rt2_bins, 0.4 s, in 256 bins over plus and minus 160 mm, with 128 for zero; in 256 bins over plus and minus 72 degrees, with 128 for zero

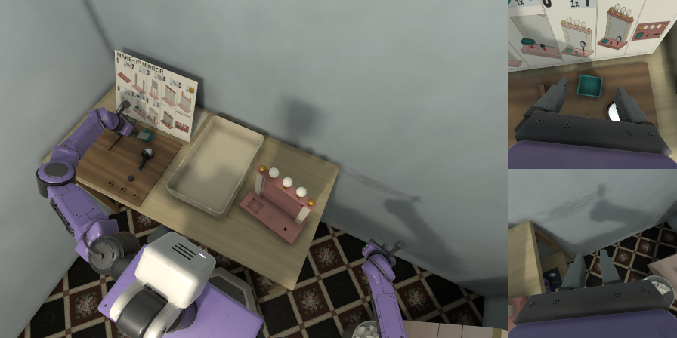R 553 -440 925, 70 -12 -71, -17 -98 -1, 30. L 512 661 866, 49 -12 -87, -23 -97 0, 86. Base. Camera 123 -106 1935, 41 19 -89, 50 -87 4

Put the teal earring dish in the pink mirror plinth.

0 128 128 128 128 128 128 175 139 127 99 129 129 127 22 128 128 128
